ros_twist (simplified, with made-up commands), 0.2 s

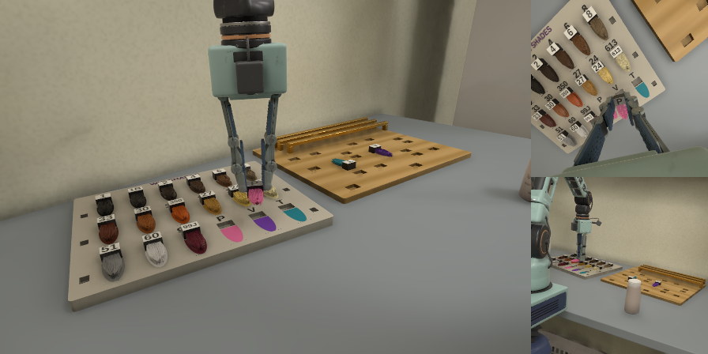R 523 143 82, 0 -1 -100, -55 -84 0, 23. Base. Camera 156 405 275, 73 -56 -40, -62 -78 -4

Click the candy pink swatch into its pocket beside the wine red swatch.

twist: {linear: {x: 0.022, y: 0.156, z: -0.039}, angular: {x: 0.01, y: 0.00, z: 1.11}}
gripper: {position: 0.000}
cmd_vel: {linear: {x: 0.000, y: 0.000}, angular: {z: 0.00}}
